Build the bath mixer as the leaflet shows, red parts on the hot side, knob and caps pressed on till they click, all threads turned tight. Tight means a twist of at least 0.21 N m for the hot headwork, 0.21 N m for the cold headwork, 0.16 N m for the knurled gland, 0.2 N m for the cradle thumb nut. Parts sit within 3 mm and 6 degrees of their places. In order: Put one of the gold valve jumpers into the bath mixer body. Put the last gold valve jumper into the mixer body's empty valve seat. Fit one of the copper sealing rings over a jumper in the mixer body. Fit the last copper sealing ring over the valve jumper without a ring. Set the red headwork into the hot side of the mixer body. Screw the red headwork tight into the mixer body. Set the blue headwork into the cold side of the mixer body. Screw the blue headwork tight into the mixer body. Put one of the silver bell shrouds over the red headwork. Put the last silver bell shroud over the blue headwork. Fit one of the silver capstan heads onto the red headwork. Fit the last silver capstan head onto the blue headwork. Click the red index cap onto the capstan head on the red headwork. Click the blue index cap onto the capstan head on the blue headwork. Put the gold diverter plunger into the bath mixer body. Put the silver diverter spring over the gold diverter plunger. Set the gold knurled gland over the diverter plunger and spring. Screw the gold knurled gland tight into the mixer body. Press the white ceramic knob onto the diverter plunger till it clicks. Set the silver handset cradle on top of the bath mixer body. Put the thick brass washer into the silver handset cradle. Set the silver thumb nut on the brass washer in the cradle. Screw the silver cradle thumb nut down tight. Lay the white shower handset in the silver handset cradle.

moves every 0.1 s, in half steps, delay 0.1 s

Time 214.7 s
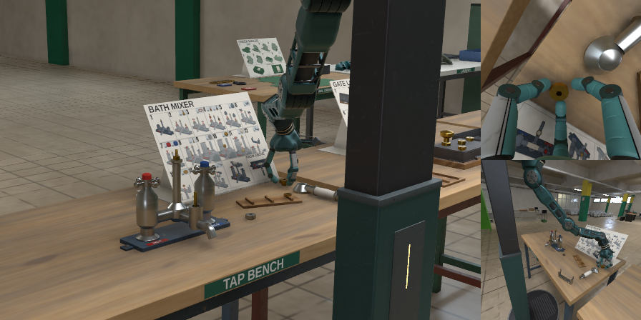C513 R539642792500600500443500418036t500474653i523513653m477513653e539562716

Rt500506500i495497500m505497500
Rt500506500i495497500m505497500
Rt500500499i495497500m501500500
Rt500503499i498499499m503498499
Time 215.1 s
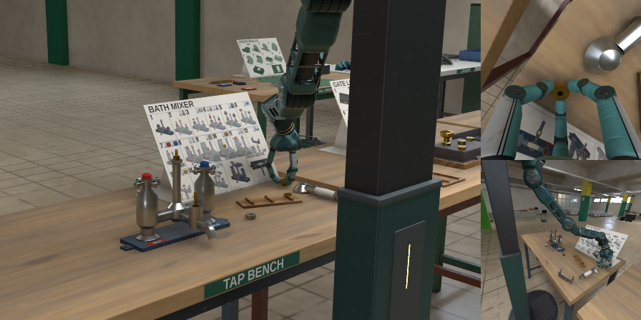C513 R539642792500600500443500418026t500479653i517510653m481511653e539562716

Rt500508497i493496496m509495496
Rt500513495i488493493m516491492
Rt500514494i486492492m517490491
hold
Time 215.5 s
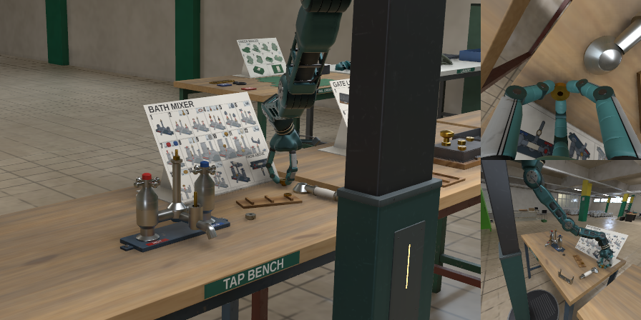C513 R539642792500600500443500418024t500480653i516509652m481511653e539562716

Ri486492493m517490491
hold
Rt500513494m518489491
R499496498t500514494i485492492m518489490
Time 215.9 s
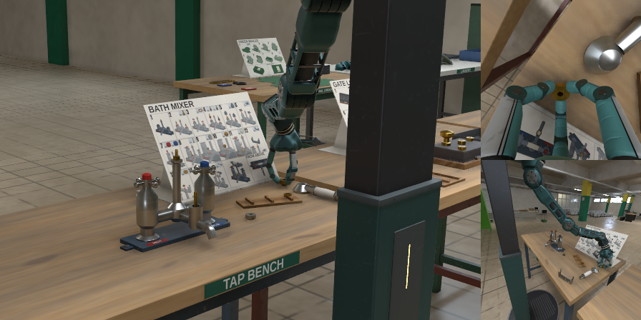C513 R539642792500600500443500418023t500481653i516509652m481511653e539562716

R497482499
R492468494m519489490
R469462483500502500500m518489490
R444464469500504500500
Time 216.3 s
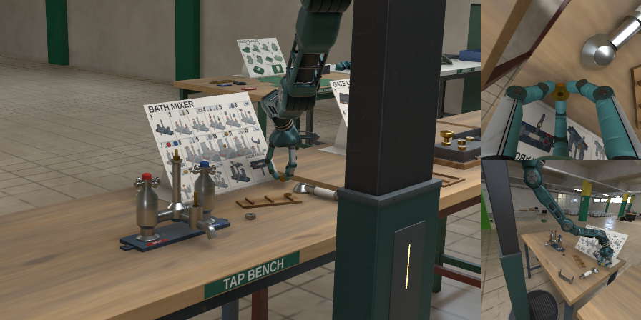C513 R537637791500600500443500418023t500481653i516509652m481511653e539564714

R429464459
R423460455499504498500
R420460452498504501500
R424462453498504501500
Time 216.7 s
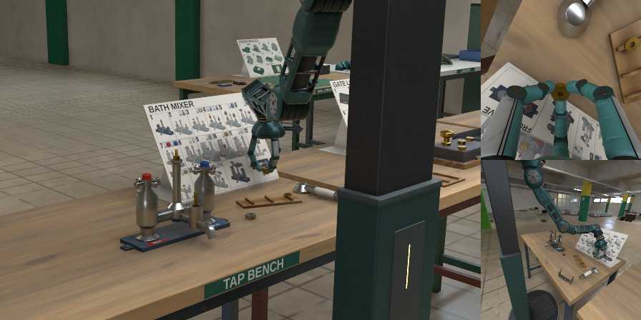C513 R523629782500600500441501419023t500481653i516509652m481511653e534569706

R437468459
R453474468498502501500
R473484484
R490494495
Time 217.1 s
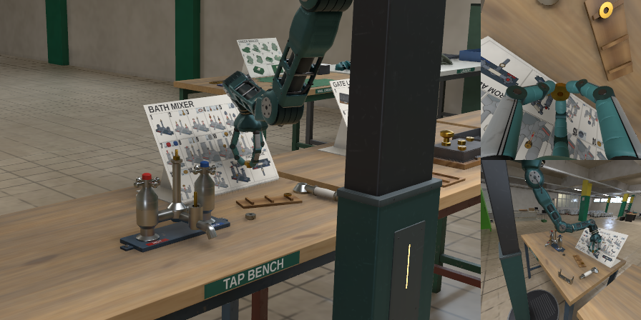C513 R510623774500600500439500421023t500481653i516509652m481511653e529570701

hold
hold
B499500501
B493500506
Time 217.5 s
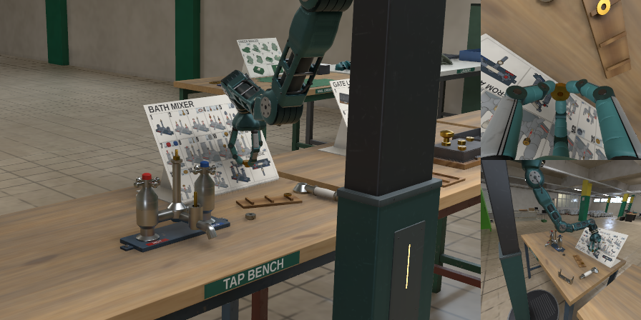C513 R510623774500600499439499421023t500481653i516509652m481511653e528570701

B481500516
B467499528
B455498539
R505494490i485493492m518488490 B446498547
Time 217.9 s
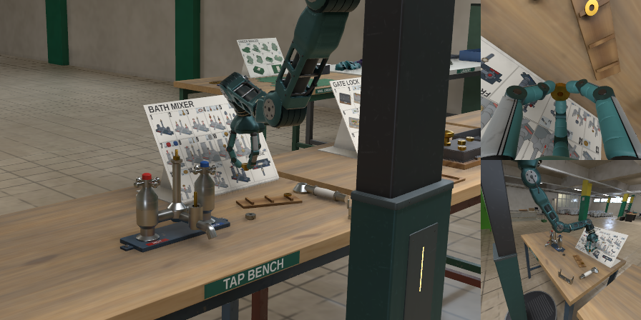C513 R509624765500600499444499417023t500481653i516509652m481511653e531570695

Ri485493492m518488490 B439497551
Ri485493492m518488490 B436497555
Ri485493492m518488490 B436497555
Ri485493492m518488490 B439497551
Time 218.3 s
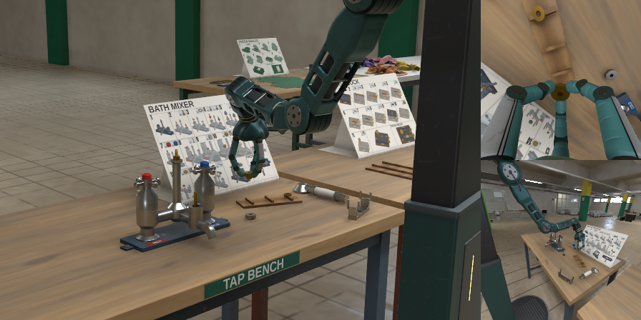C513 R511623737500600499457499410023t500481653i516509652m481511653e542570673

Ri485493492m518488489 B446497546
Ri485493492m518488489 B455498537
Ri485493492m518488489 B467499526
R496502506i484493492m518488490 B480499515
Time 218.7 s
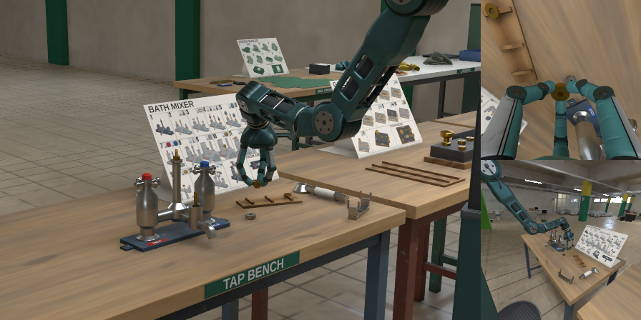C513 R516622715500600500469500405022t500481653i516509652m481511653e555570655

R496504508i484493492m518488490
Ri484493492m518488490
Ri484493492m518488490
Ri484493492m518488490
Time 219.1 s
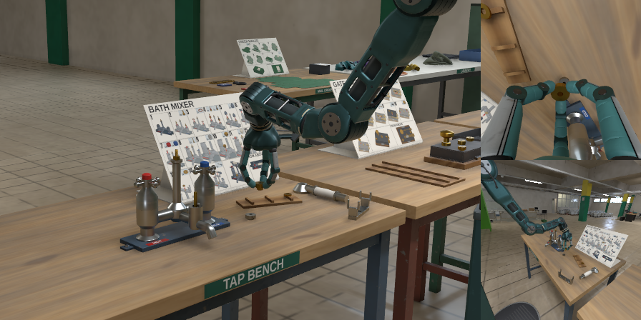C513 R517623713500600499470499404022t500481653i515509652m481511653e559570651

Rt499514493i484493492m518488490
Rt499514493i484493492m518488490
Rt499514493i484493492m518488490
R498500501t499514494i484493492m518488490
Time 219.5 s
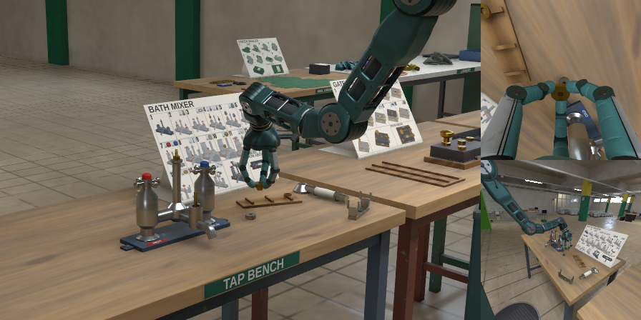C513 R517623713500600499470499404022t500481652i516509652m481511653e559570651

Rt499514494i484493492m518488490
Rt499514494i484494492m518488490
R501498497i484494492m518488490
R494492483t499514493i484494492m518488490
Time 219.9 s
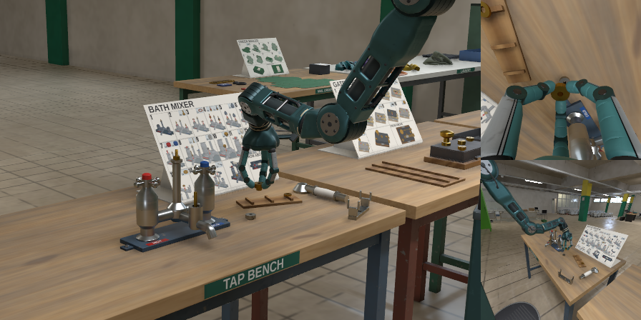C513 R516623713500600499471499404022t500481653i516509652m481511653e559570651

R482484462t499514493i484494492m518488490
R472474438t499514493i484494492m518488490
R468468420498500501500t499514494i484494492m518488490
R464466411498502501500t499514494i484494492m518488490
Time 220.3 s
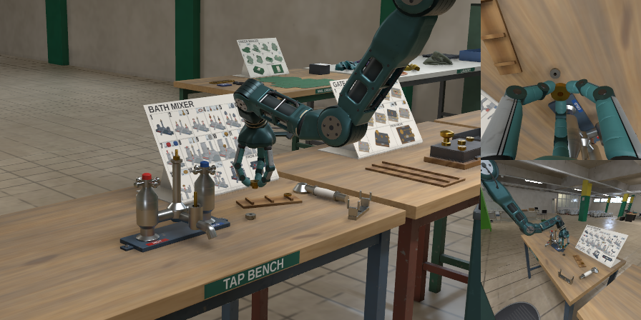C513 R512619704500600500471500404022t500481652i516509652m481511653e558571647

R460466410t499514494i484494492m518488490
R451468414t499514494i484494493m518488490
R442472419500502500500t499514494i484494493m518488490
R432478426500504500500t499514494i484494493m518488490
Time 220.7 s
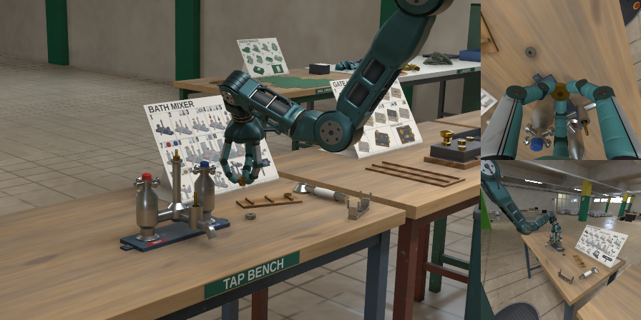C513 R503612685499600500470499405022t500481653i516509652m481511653e555572640

R424484434499504498500t499514493i484494492m518488490
R417488438t499514493i484494492m518488490
R416490443498502501500t499514494i484494492m518488490
R428494453498504501500t499514494i484494492m518488490
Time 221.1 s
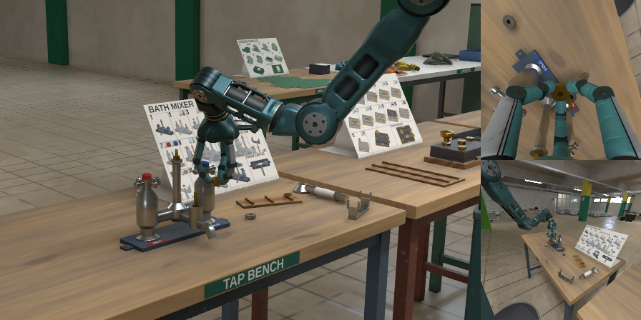C513 R487609671500600500467500405022t500481652i516509652m481511653e544567636

R445498464t499514494i484494492m518488490
R469502479t499514494i484494492m518488490
R488500491t499514494i484494492m518488490
Rt499514493i484494492m518488490
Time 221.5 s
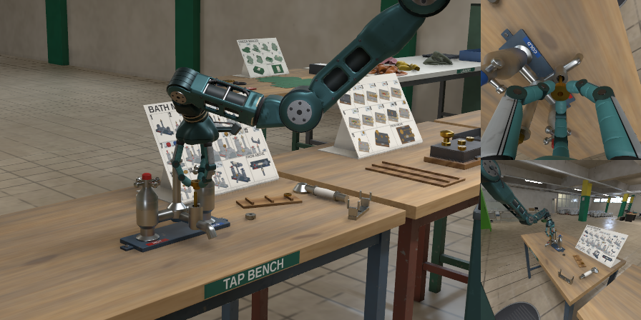C513 R477609665500600499466500406022t500481653i516509652m481511653e535560633

Rt499514493i484494492m518488490
Rt499514493i484494492m518488490
Rt499514494i484494492m518488490
R500502500t499514494i484494492m518488490
R498504501501500504500t499514494i484494492m518488490
